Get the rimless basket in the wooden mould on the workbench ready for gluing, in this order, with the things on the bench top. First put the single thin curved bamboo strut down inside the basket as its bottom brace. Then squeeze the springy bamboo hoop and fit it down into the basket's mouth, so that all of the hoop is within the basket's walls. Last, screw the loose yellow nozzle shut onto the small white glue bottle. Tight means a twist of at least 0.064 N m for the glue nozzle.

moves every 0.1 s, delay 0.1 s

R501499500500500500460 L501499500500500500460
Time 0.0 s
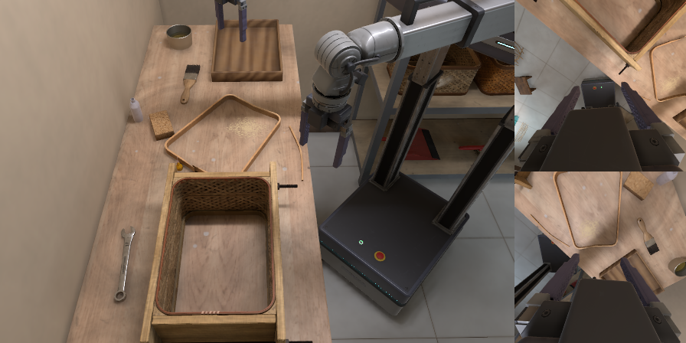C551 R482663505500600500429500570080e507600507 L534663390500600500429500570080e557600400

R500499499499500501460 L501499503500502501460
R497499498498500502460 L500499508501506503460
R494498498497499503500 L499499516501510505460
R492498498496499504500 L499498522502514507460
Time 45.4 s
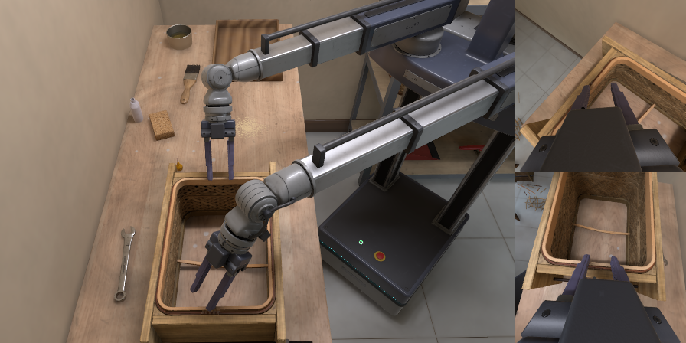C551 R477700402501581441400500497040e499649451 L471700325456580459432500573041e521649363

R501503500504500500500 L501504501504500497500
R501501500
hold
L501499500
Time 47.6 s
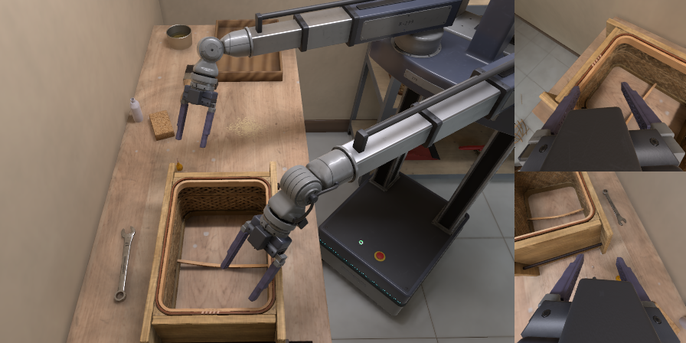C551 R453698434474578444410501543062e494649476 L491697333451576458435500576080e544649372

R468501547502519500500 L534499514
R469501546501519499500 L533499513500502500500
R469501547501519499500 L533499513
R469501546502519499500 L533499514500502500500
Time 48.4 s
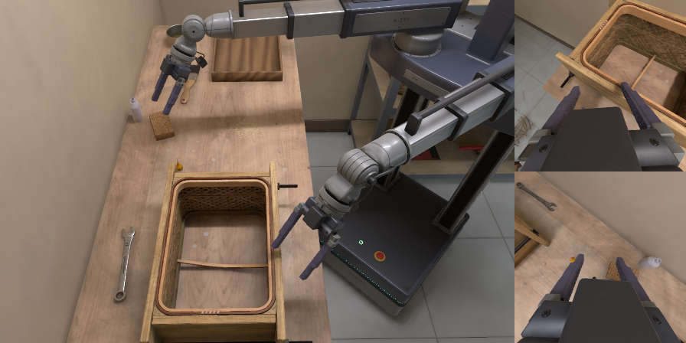C551 R426700473452581467445501583062e481649496 L518697344449576460439500579080e571649383

R470502547502519498500 L533500514
R471501546502518499500 L532499513500502500500
R473500542501516499500 L530499512
R477500537501515499500 L526499510
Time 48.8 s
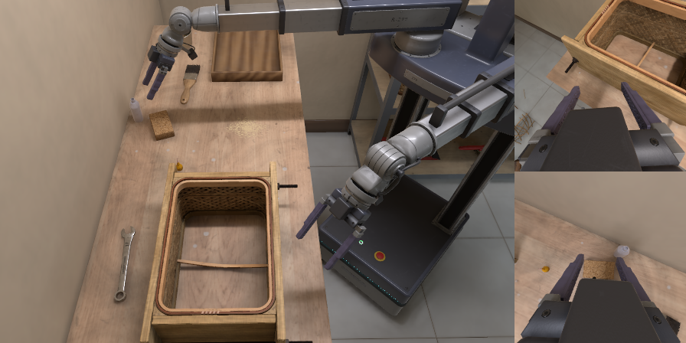C551 R414701492447583482469500595062e472649505 L531697350448576461441500580080e585649388

R484500526501511499500 L519499507501501500500
R491499516501507499500 L512499504
R497498507
R500498502 L502499500
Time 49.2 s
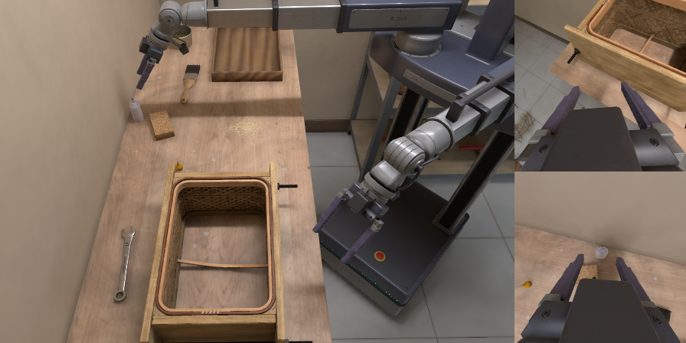C551 R406702504447584492485500599062e465649510 L539697353447576463442500581080e593649391

hold
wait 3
L501499501
hold
hold
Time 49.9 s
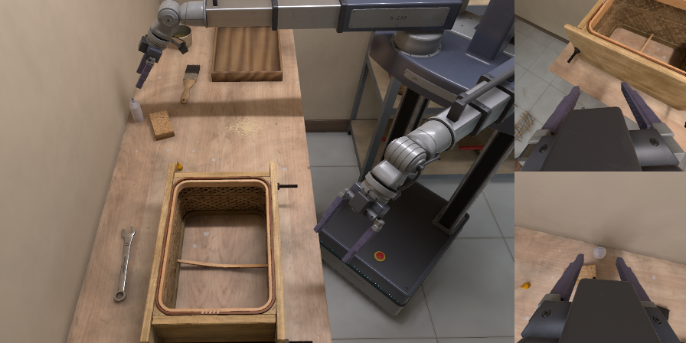C551 R406702504447584492485500599062e464649510 L540697354447576463442500581080e593649391

hold
R500500500 L501501499
R500505500e500508500 L501506499e501508500
R501513500e501515500 L501514500e501515501
R501520500e500520500 L501521500e500520500
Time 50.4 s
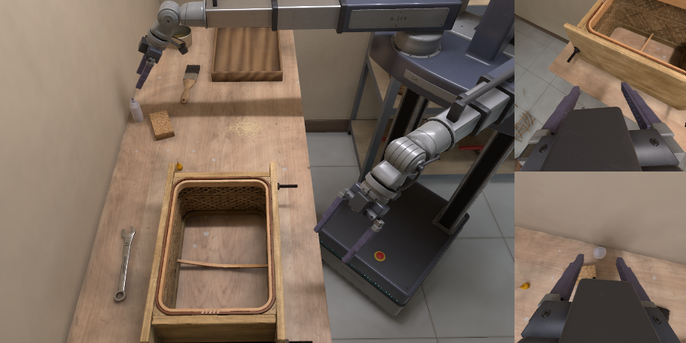C551 R406703504447584492485500599062e464650510 L540698354447576463442500581080e593650391

R501526500e498523500 L501527500e498523499
R501528500e497524499 L501528499e497524498
R501527499e498523499 L501527499499500501500e498523499
R501525499e499523499 L501526500e499523500
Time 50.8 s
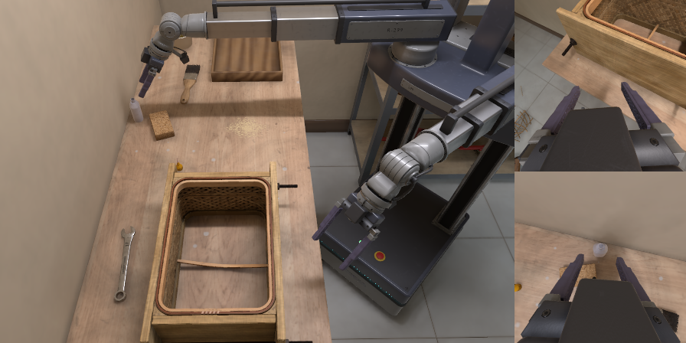C551 R406713505448585492485500599062e463659510 L540708354448577463442500581080e593659391

R501525499e500523500 L501526500e500523500
R501526500e499523500 L501526500e499523500
R501525500e500523500 L501526500e500523500
R501525500e500523500 L501526500e500523500
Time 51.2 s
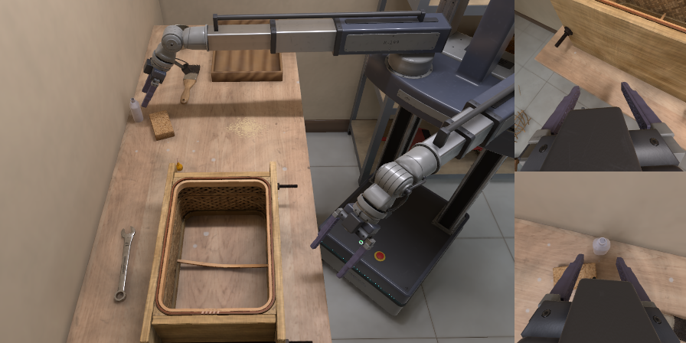C551 R406723504448585492485500599062e463669510 L540718354448577463442500581080e593669391

R501522500e502523500 L501523500e501523501
R501516500e504520501 L501517500e503520502
R501507500e503511500 Le502511501
Re501503500
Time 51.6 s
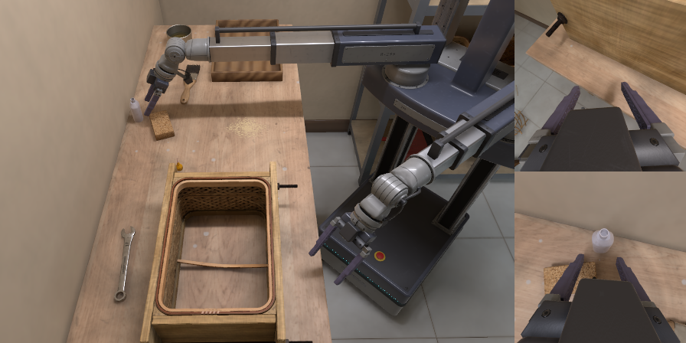C551 R406732504447584492485500599062e464679510 L540727354448577463442500581080e593679392

hold
hold
hold
R479498496500500501500
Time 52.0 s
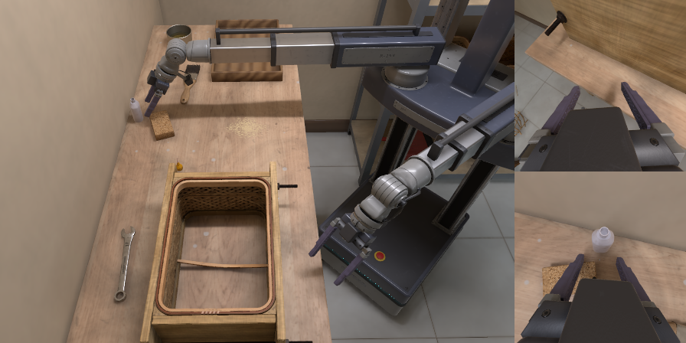C551 R406732504447584492485500599062e464679510 L540727354447576462442500581080e593679392

R461498494
R467499495
R488499498
hold
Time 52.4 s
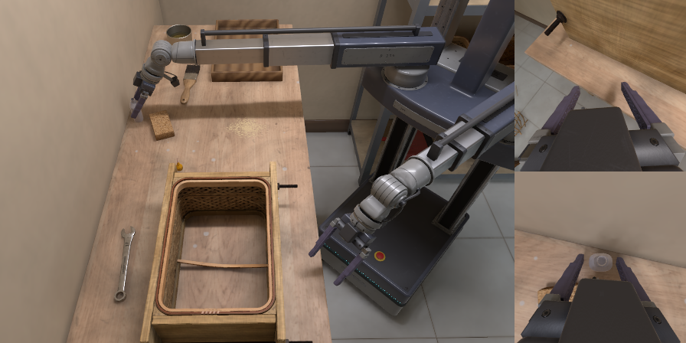C551 R394732503447584492485500599062e453679509 L540727354447576462442500581080e593679392

hold
hold
R501498499500501501497
hold
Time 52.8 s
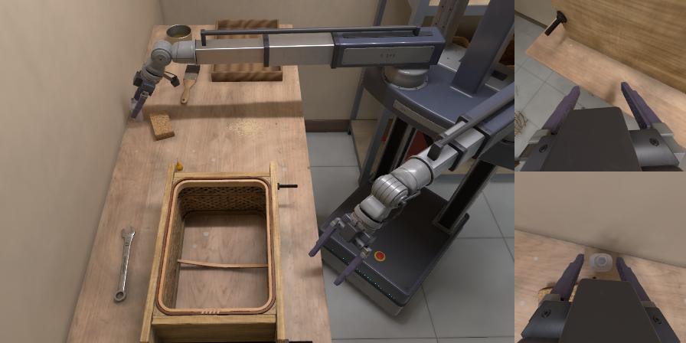C551 R395732503446584492485500599062e453679509 L540727354447576462442500581080e593679392

hold
R500499500
R500499500500499500497
hold
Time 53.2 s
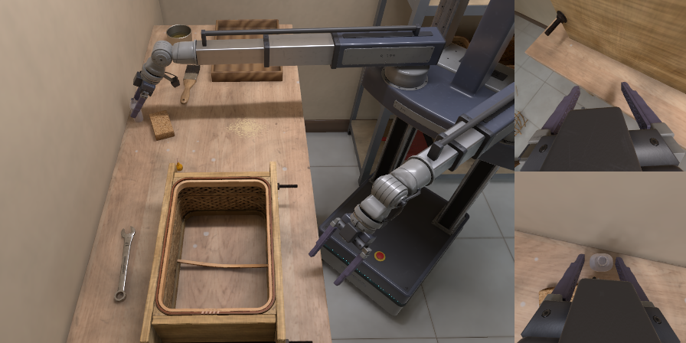C551 R395732503446584493486500599056e454679508 L540727354447576462442500581080e593679392

R501498500500500500497
hold
R501498500500500500497
hold
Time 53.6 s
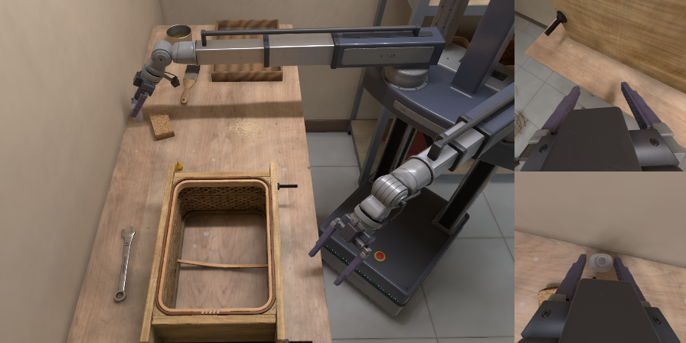C551 R395732503446584492486500599050e454679508 L540727354447576462442500581080e593679392

R501498500500500500497
hold
R501498500500500500497
hold
